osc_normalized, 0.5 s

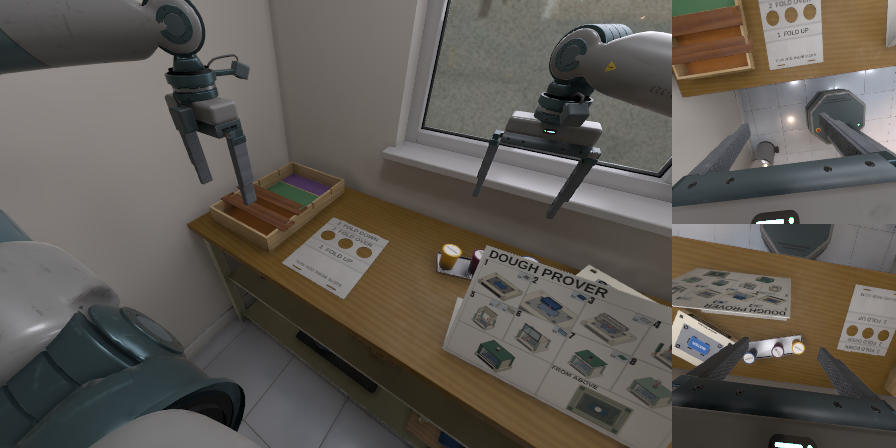R 710 1 345, -1 0 -100, 0 100 0, 128. L 370 488 381, 0 0 -100, 0 -100 0, 128. Base. Camera 128 51 653, 63 44 -64, 57 -82 0

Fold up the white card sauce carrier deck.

[-0.004, 0.002, 0.003, 0.000, 0.000, 0.000, -1.00, -0.004, 0.004, 0.000, 0.000, 0.000, 0.000, -1.00, 0.365, 0.482, 0.242]
